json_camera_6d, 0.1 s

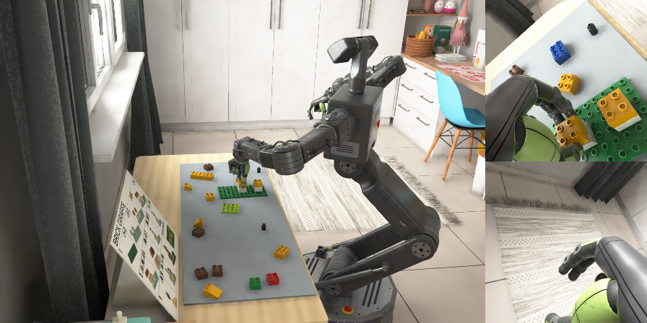R 395 -230 2573, -2 92 39, -80 -25 55, 50, tips 15 14 124, 24 79 125, 6 79 126, -10 40 66, -21 39 60. L 0 82 1938, -1 91 41, 18 40 -90, 26, tips 15 -26 124, 24 -66 125, 6 -67 125, -10 -43 56, -22 -42 51. Base. Camera 911, 1 -92 -40
{"right": {"position": [0.395, -0.230, 2.573], "rotation": [-0.602, 0.295, -0.742, -0.798, -0.249, 0.548], "gripper": 0.050, "thumb": [0.015, 0.014, 0.124], "index": [0.024, 0.079, 0.125], "middle": [0.006, 0.079, 0.126], "ring": [-0.010, 0.040, 0.066], "little": [-0.021, 0.039, 0.060]}, "left": {"position": [0.000, 0.082, 1.938], "rotation": [0.984, -0.059, 0.168, 0.177, 0.401, -0.899], "gripper": 0.026, "thumb": [0.015, -0.026, 0.124], "index": [0.024, -0.066, 0.125], "middle": [0.006, -0.067, 0.125], "ring": [-0.010, -0.043, 0.056], "little": [-0.022, -0.042, 0.051]}, "base": [0.000, 0.000, 0.000]}

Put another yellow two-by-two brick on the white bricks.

{"right": {"position": [0.395, -0.230, 2.573], "rotation": [-0.602, 0.294, -0.742, -0.798, -0.248, 0.549], "gripper": 0.049, "thumb": [0.015, 0.015, 0.124], "index": [0.024, 0.079, 0.125], "middle": [0.006, 0.079, 0.126], "ring": [-0.010, 0.040, 0.066], "little": [-0.021, 0.039, 0.060]}, "left": {"position": [0.000, 0.084, 1.938], "rotation": [0.984, -0.058, 0.168, 0.177, 0.401, -0.899], "gripper": 0.011, "thumb": [0.018, -0.054, 0.114], "index": [0.022, -0.051, 0.120], "middle": [0.006, -0.054, 0.120], "ring": [-0.010, -0.043, 0.056], "little": [-0.021, -0.041, 0.051]}, "base": [0.000, 0.000, 0.000]}
